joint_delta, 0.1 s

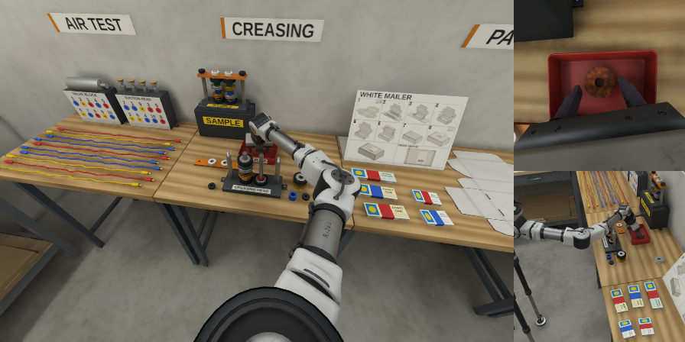R joints 28 82 -88 70 66 -66 -143, 961 101 881, 45 8 -89, 16 -99 -1, 66. Torso joints 663. Base. Head 8 45. Camera 251 11 1458, 70 10 -71, 14 -99 0

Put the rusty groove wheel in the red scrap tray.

R501500500501500500501505 B500500500
